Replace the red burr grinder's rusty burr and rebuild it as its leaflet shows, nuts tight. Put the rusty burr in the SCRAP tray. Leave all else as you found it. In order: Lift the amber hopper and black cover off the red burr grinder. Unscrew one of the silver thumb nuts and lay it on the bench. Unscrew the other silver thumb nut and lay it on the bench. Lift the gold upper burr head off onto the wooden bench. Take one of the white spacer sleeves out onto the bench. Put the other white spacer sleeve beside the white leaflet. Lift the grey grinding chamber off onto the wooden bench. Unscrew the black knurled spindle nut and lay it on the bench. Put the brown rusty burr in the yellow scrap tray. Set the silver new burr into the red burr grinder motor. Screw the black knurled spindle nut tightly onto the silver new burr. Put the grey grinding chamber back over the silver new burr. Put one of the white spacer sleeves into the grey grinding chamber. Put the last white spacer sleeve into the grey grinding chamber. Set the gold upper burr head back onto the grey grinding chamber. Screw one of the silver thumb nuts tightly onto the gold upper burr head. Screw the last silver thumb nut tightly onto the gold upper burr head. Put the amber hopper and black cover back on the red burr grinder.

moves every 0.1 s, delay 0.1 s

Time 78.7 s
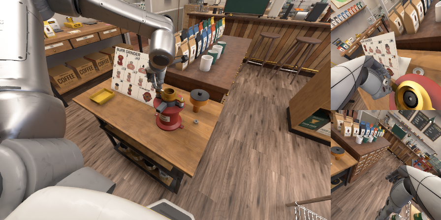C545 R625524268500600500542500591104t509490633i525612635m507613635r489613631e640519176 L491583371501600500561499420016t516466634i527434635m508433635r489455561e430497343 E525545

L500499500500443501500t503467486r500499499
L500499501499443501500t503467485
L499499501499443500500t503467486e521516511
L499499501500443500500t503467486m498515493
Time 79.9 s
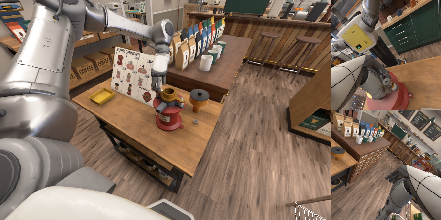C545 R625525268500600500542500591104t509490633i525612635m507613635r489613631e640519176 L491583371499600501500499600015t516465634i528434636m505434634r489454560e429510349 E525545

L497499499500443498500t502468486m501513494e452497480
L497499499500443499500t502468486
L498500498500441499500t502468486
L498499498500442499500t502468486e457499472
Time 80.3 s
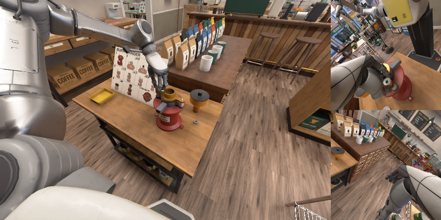C545 R625525268500600500542500591104t509490633i525612635m507613635r489613631e640520176 L491583371499600500424499565016t516465634i527433636m507434635r489454560e409509341 E525545

L498499497500446499500t502468486e466501476
L498499497501456499500t502468486e477500482
L499499498501471499500t502468486
L500498498500486499500t502468486i496519492
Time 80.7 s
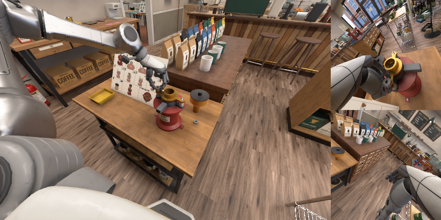C545 R625525268500600500542500591104t509490633i525612635m507613635r489613631e640519176 L491583371499600500400499493016t516465634i527433636m507434635r489454560e395508330 E525545

Lt502468486
Lt502468486
Lt502468486i496519493
Lt501481494i498511497m500508497
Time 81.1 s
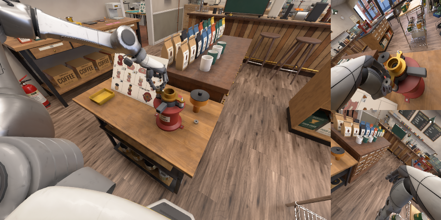C545 R625525268500600500542500591104t509490633i525612635m507613635r489613631e640519176 L491583371500600500402500481016t516465634i527433635m507434635r489454560e394507329 E525545

L499499498500501500500t500498500i500501500m500501500
Lt500501500i500499500m500499500
hold
L500498498500506500500t500500499i499499499m500500499
L499496499500519500500t500500499m500500499
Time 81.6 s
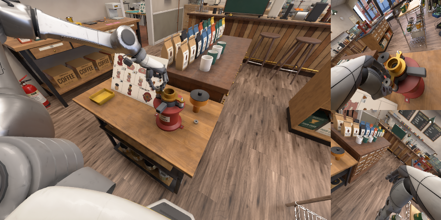C545 R625525268500600500542500591104t509490633i525612635m507613635r489613631e640519176 L491583371500600500402500481020t516468634i527431636m506431635r489454560e394507329 E525545

L499496500500533500500t499503500i500496500m500496500
L499497500500546500500t499505500i500496500m500495500r500502505
L500497500500554500500t499504500i499497500m500495500
L501498500500557500500t500501500m500498500r500501507
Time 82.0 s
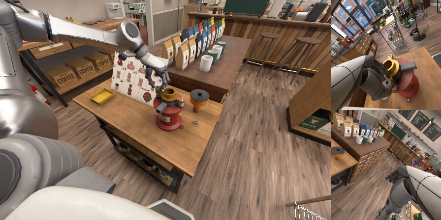C545 R625525268500600500542500591104t509490633i525612635m507613635r489613631e640519176 L491581371500600500404500528026t515470634i527428635m506428635r489454561e398513335 E525545

L501499500500557501500m500501500r500501506e549506529
L500500500500557501500r500501505
L500499499500557501500r500501503
L500500499500557502500e551501518
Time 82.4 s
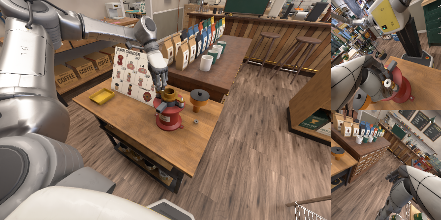C545 R625524268500600500542500591104t509490633i525612635m507613635r489613631e640519176 L491580371502600501459500591029t515472634i526427635m506427635r489456570e416516346 E525545

L501499499501557502500r500500501
L501499499501557502500e542492507
L500500499501557502500e539480500
L500499499502557502500e534469493
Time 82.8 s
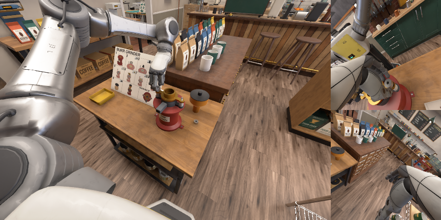C545 R625525268500600500542500591104t509490633i525612635m507613635r489613631e640519176 L491581371502600499543500590028t515472634i526427635m506427635r489457571e434515351 E525545

L499498499502557502500
L499498499502557501500e515471488
L498499500501557501500e507470486
L498498500502557501500
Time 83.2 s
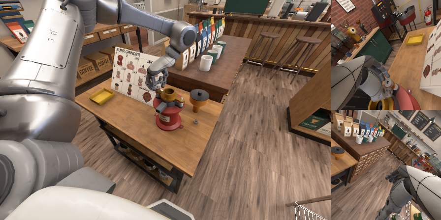C545 R625525268500600500542500591104t509490633i525612635m507613635r489613631e640519176 L491581370501600499599499515028t515472634i526427635m506427635r489457571e443500346 E525545

L498498500502557500500
L498498500501558500500e473488488
L498499499501558500500
L498499499501557499500
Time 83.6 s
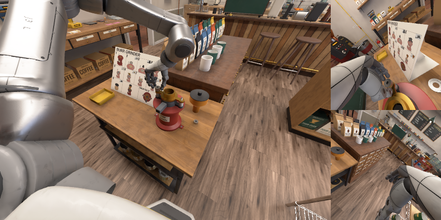C545 R625525268500600500542500591104t509490633i525612635m507613635r489613631e640519176 L491581370500600499582499443028t515472634i526427635m506427635r489457571e435495343 E525545

L498498499501557499500
L498498499501557499500
L498499499501557498500
L498499500500556498500
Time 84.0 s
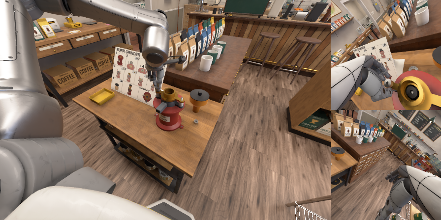C545 R625525268500600500542500591104t509490633i525612635m507613635r489613631e640519176 L491581370498600499510499400028t515472634i526427635m506427635r489457571e413498337 E525545

L498500500500552498500e456521481
L498503500500543497500
L499504501501530497500
L499502501501515498500
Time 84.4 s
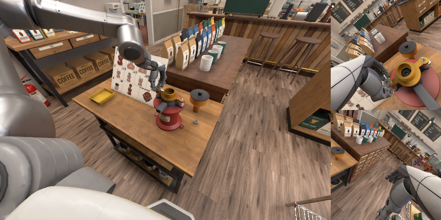C545 R625524268500600500542500591104t509490633i525612635m507613635r489613631e640519176 L491582370498600499438498421028t515472634i526427635m506427635r489457571e395506330 E525545

L499500500500504498500
hold
hold
Lt500499500i500502500m500502500
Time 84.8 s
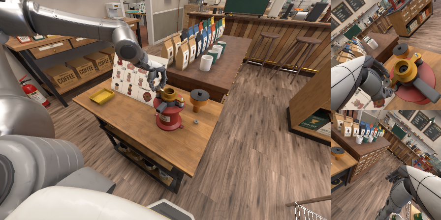C545 R625524268500600500542500591104t509490633i525612635m507613635r489613631e640519176 L491582370499600500428500430028t515472634i526427635m506427635r489457571e392509329 E525545

Lt501497500i500504500m500504500
Li500504500
Lt500497500i500505500m500504500
Lt500497500i500505500m500504500
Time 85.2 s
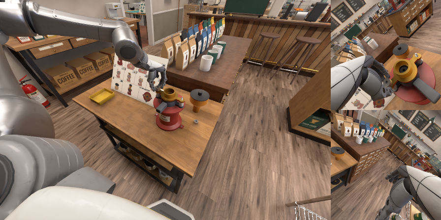C545 R625524268500600500542500591104t509490633i525612635m507613635r489613631e640519176 L491582370500600500428500430023t515469634i526430635m506430635r489457571e392509329 E525545

Li500499500m500499500
Lt500492498i499505498m500504498r500500499
Lt502479493i498511496m500510496r500500497
Lt503468487i497518494m499516493
Lt503469487r500500497
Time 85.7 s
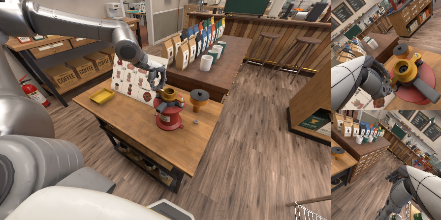C545 R625524268500600500542500591104t509490633i525612635m507613635r489613631e640519176 L491582370500600500428500430018t516466633i526432635m507432635r489457569e392509329 E525545

L500499499500495500500t503469487i497518494m500515493r500500497
L500499498500482500500t503469487r500500497
L500499498500469500500t503469487r500500497
L501499498500457501500t503469487r500499497e534479515
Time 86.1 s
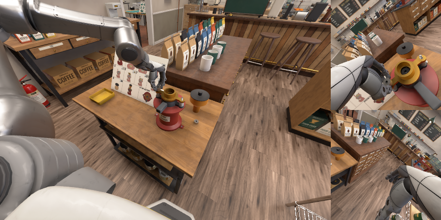C545 R625524268500600500542500591104t509490633i525612635m507613635r489613631e640519176 L491582370500600500448500415016t516465633i526433635m507433634r489457565e396506330 E525545

L501499499500450501500t503469487r500499497
L502499499500445501500t503469487r500499497e557479523
L502499499500443501500t503469487r500499498
L501499500501443502500t503469487e563489520
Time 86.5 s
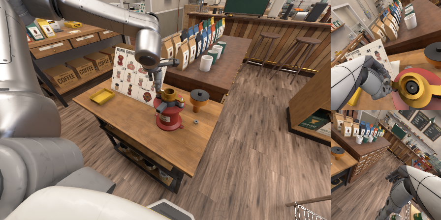C545 R625525268500600500542500591104t509490633i525612635m507613635r489613631e640519176 L491583370501600499515499401017t516466634i526433635m507433634r489455562e411499336 E525545

L501499500500442502500t503468487r500498499
L501499500500442501500t503468487
L500499500500443501500t503468487e542507514
L500499501500443501500t503468486
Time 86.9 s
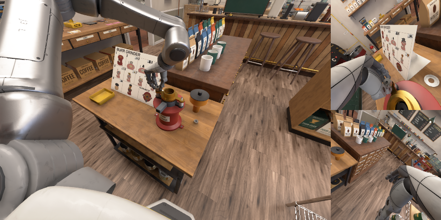C545 R625525268500600500542500591104t509490633i525612635m507613635r489613631e640519176 L491582370501600500585499447017t516466634i526433635m507433634r489453560e433497344 E525545

L500500501500443501500t503468486
L499499501500442500500t503468486e515517510
L499499501499442500500t503469486
L499500501499443500500t503469486
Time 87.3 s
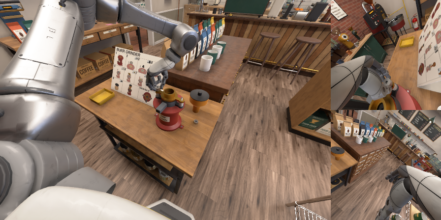C545 R625525268500600500542500591104t509490633i525612635m507613635r489613631e640519176 L491582371500600500595500531017t516466633i526433635m507433634r489453560e443503348 E525545

L498499501500443499500t503469487e489514505
L498499500500442499500t503469487
L498499500500442499500t503469487
L497499500500442499500t503469487
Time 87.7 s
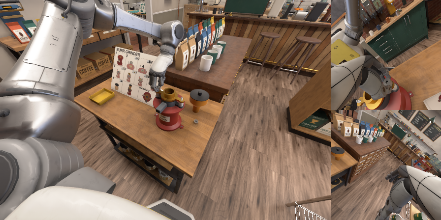C545 R625525268500600500542500591104t509490633i525612635m507613635r489613631e640519176 L491582371499600500538500593016t516465633i526433636m507433634r489453560e438509350 E525545

L497499499500443499500t503469487e460502491
L497499499500443499500t503469487m499515494
L498499499500442499500t503469487
L497499499500442498500t503469487e451496476
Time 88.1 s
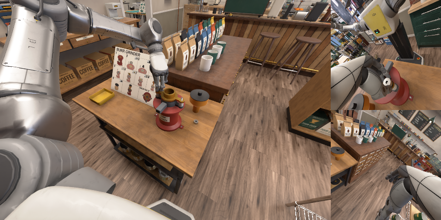C545 R625525268500600500542500591104t509490633i525612635m507613635r489613631e640519176 L491582371498600501455499589016t516466633i526433635m507433634r489453560e421510346 E525545

L497500499500442498500t503468486e452497473
L498500498500441499500t503468486e455500472
L498499498501444499500t503469486e463500474
L499499498500454499500t503469486e474499480
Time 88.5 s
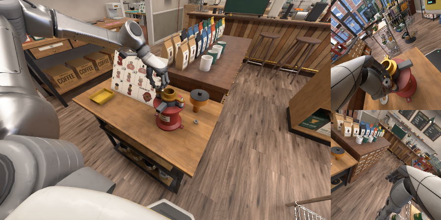C545 R625524268500600500542500591104t509490633i525612635m507613635r489613631e640519176 L491582371499600500401499513016t516466633i526433635m507433635r489453560e398508333 E525545

L499499498500466499500t503469486
L500499498500481499500t503469487m499515493
Lt503469487
Lt503469487
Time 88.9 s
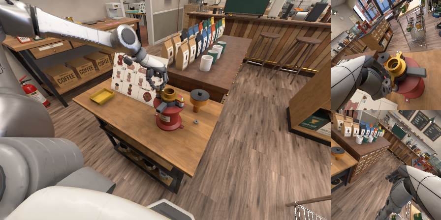C545 R625524268500600500542500591104t509490633i525612635m507613635r489613631e640519176 L491582371500600500402500481016t516466633i526433635m507433635r489453560e394506329 E525545

Lt503469486
Lt502477492i498512496m500510496
L499499498500501500500t500493498i499504499m500503499
Lt500501500i500499500m500499500
hold
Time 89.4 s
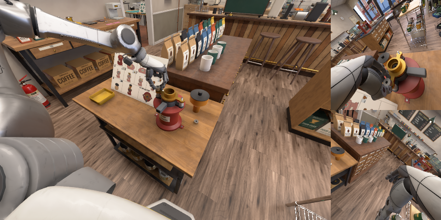C545 R625524268500600500542500591104t509490633i525612635m507613635r489613631e640519176 L491582370500600500402500481018t516467634i526432636m507432635r489453560e394507329 E525545

L499499499500503500500i500499500
L499497499501515500500t500500499m500499500
L499496499500528500500t500503500i500497500m500497500
L499496500500542501500t499504500i500496500m500496500
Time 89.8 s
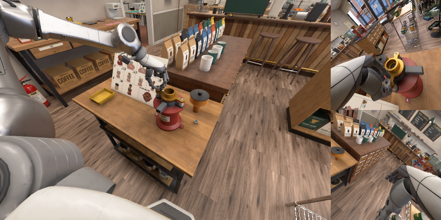C545 R625524268500600500542500591104t509490633i525612635m507613635r489613631e640519176 L491581370500600500400500497022t516468633i526431636m507430635r489453560e394508330 E525545

L500497501500553500500m500497499
L501498501499557500500
L501499500499557500500r500502505
L501499499500557501500i499500500m500500501r500503507e550505527
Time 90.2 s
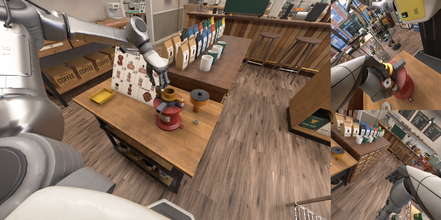C545 R625524268500600500542500591104t509490633i525612635m507613635r489613631e640519176 L491580371501600500427500569029t515472633i526427636m507427634r489453561e405514340 E525545

L500499499500557501500t500500501r500503507
L501499499500557502500r500501506
L501500499501557502500e549498514
L500500499501557502500
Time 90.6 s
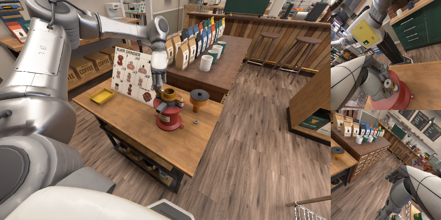C545 R625525268500600500542500591104t509490633i525612635m507613635r489613631e640519176 L491581371502600500505500600029t515472634i525427636m507427636r489457570e424516350 E525545

L500499499501557502500r500500501e539485502
L500499499501557502500e537470494
L500498499501557501500e527470491
L499498499501558501500e516475491
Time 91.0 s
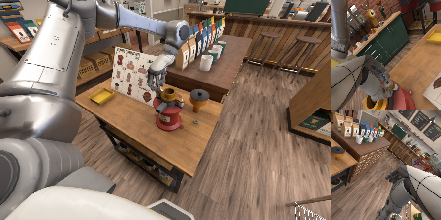C545 R625525268500600500542500591104t509490633i525612635m507613635r489613631e640519176 L491581370501600499579500561029t515472634i525427636m507427636r489457571e440509350 E525545

L499499500502558501500e508473488
L498499500502557501500
L498498499502557501500e487482488
L498498499501558500500
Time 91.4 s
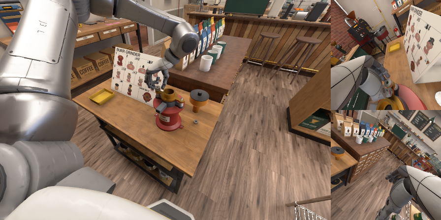C545 R625525268500600500542500591104t509490633i525612635m507613635r489613631e640519176 L491581370500600499598500478029t515472634i525427636m507427636r489457571e442499346 E525545

L498498499501557500500
L499499500501557499500
L499499500501557499500
L498498499501558499500
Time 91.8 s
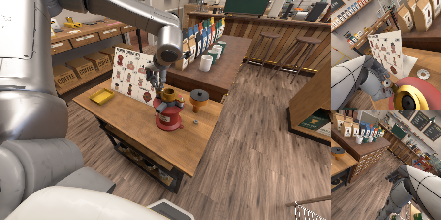C545 R625525268500600500542500591104t509490633i525612635m507613635r489613631e640519176 L491581370499600499547499412029t515472634i525427636m507427636r489457571e427495341 E525545

L498498499500557498500
L497499499500556498500e444519478
L497500499501554498500
L498502499501546498500
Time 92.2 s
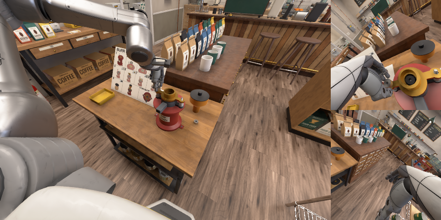C545 R625525268500600500542500591104t509490633i525612635m507613635r489613631e640519176 L491581370498600499464498407029t515472634i525427636m507427636r489457571e404501333 E525545

L499504501500535498500
L500503501500519497500
L500500501500506497500
hold
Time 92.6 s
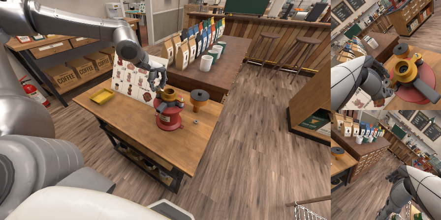C545 R625525268500600500542500591104t509490633i525612635m507613635r489613631e640519176 L491582370499600500428499430029t515472634i525427636m507427636r489457571e393509329 E525545

L499499498500500499500
Lt500498500i500503500m500502500
Lt501494500i500506500m500505500
Li500506500m500505500
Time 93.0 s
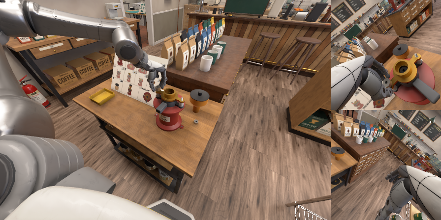C545 R625525268500600500542500591104t509490633i525612635m507613635r489613631e640519176 L491582370500600500428500430026t515471634i525429636m507428636r489457571e392509329 E525545

Lt501495500i500507500m500506500
Lt500494498i500505498m500503498
Lt502481493i498510496m500509495r500500498
Lt503469487i497515494m499514493r500500497
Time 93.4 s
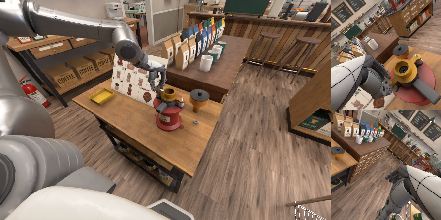C545 R625525268500600500542500591104t509490633i525612635m507613635r489613631e640519176 L491582370500600500428500430019t516468634i526433636m507431635r489457571e392509329 E525545

Lt504466486i497517494m499516493r500500497
L500499499500498500500t504467486r500500497
L500499499500486500500t502475490i498514495m500512495r500500497
L500499499500473501500t502477492i498512496m500510496r500500497e517484506
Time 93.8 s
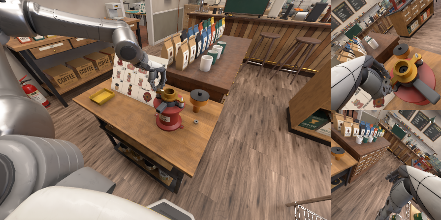C545 R625525268500600500542500591104t509490633i525612635m507613635r489613631e640519176 L491583370500600500431500428016t516465634i526433635m506432635r489456567e393509329 E525545

L500499499500459501500t502474490i497514495m500512495r500500497
L500499499500449501500t503469487i497517494m500515494r500499497
L501499499501445501500t503468486i497518493m500515493r500499497e554479522
L500499500501443501500t503468486
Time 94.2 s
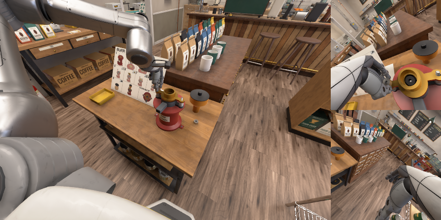C545 R625525268500600500542500591104t509490633i525612635m507613635r489613631e640519176 L491582370501600499489499401016t516465634i526433635m506432635r489456563e403502333 E525545

L500499500500442501500t503468486r500499498e563488521
L500499500500442502500t503467486
L500499500500442502500t503467486r500498499
L500499500500442501500t503467486e544507514
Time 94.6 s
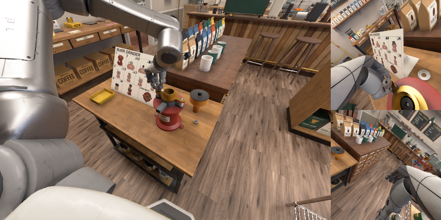C545 R625525268500600500542500591104t509490633i525612635m507613635r489613631e640519176 L491582370501600500568499427016t516466634i527434635m507432635r489455561e427497342 E525545

L499499500500443501500t503467486
L499499500500443501500t503467486
L499499500499442500500t503467486e517516510
L499499500499443500500t503468486
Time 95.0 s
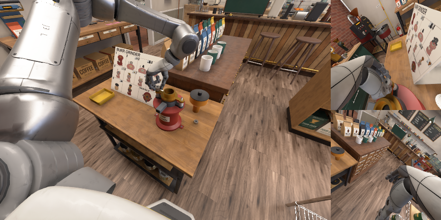C545 R625525268500600500542500591104t509490633i525612635m507613635r489613631e640519176 L491582370501600500599499516016t516465634i527434635m507432635r489453560e443502347 E525545

L498499500500443500500t503468486
L498499500500443500500t503468486
L498499500500443500500t503468486e483512503
L498499500500442499500t503468486
